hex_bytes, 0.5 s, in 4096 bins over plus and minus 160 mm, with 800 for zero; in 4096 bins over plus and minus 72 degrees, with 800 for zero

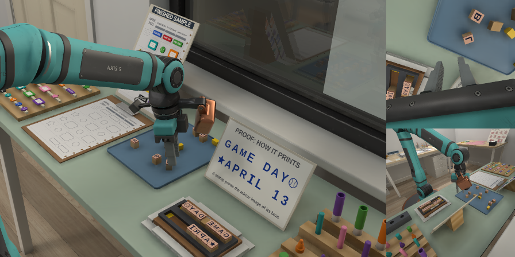R -36 720 1026, 12 99 -3, 16 1 99, 29. Camera 1536, 1 53 85, 100 -2 0

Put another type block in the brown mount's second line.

8A49938CF7EC7EC765BD1
